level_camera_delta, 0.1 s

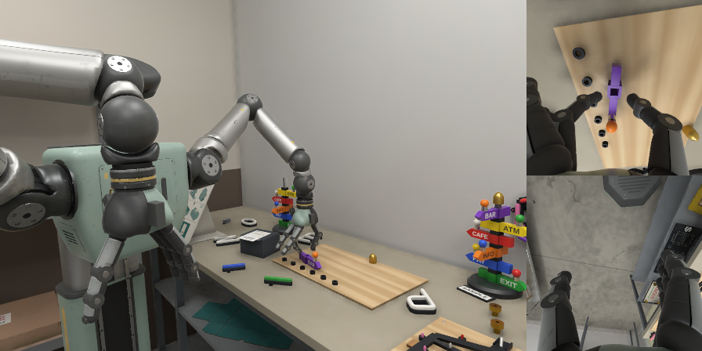R -182 219 471, 0 100 0, 63 0 78, 126, tips 0 -75 145, 23 74 147, 0 74 147, -23 74 147. L 136 423 1180, 1 100 0, 92 0 39, 36, tips 0 28 144, 23 -102 129, 0 -26 146, -23 -101 131. Base. Camera 485, -1 13 99, 100 4 0

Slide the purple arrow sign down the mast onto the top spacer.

R500500500500500500500 L500504500501500500501t500500500i500501501m500500500r500497497 B500500500
